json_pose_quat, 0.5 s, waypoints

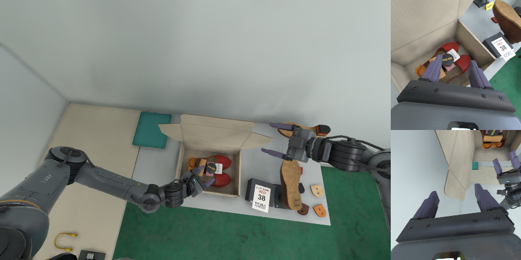R 512 -149 1227, 22 76 -60, -94 0 -35, 83. L 360 19 998, 64 -43 -64, -56 -83 0, 61. Base. Head 20 66. Camera 216 20 1791, 38 14 -91, 34 -94 0
{"right": {"position": [0.512, -0.149, 1.227], "rotation": [0.407, -0.685, 0.577, 0.180], "gripper": 0.083}, "left": {"position": [0.360, 0.019, 0.998], "rotation": [0.124, 0.868, -0.262, 0.403], "gripper": 0.061}, "base": [0.000, 0.000, 0.000], "head": [0.349, 1.150]}

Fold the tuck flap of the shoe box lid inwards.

{"right": {"rotation": [0.407, -0.684, 0.578, 0.180]}, "left": {"position": [0.360, 0.020, 0.998], "rotation": [0.123, 0.869, -0.259, 0.404]}, "base": [0.002, -0.075, 0.197], "head": [0.336, 1.149]}
